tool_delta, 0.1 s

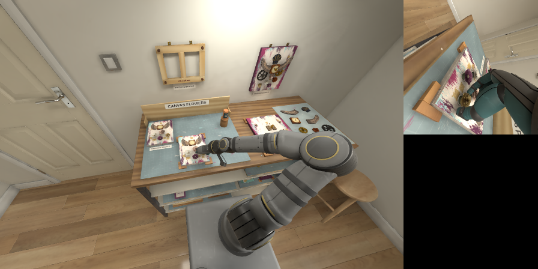R 5 627 420, 0 90 44, -100 -3 6, 19, tips 13 17 105, 13 61 105, 5 36 61. Base. Camera 1493, 0 75 66, 100 0 0

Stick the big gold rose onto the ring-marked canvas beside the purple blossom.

R500500500500500500504t500498500i500502500m500500501 B500500500
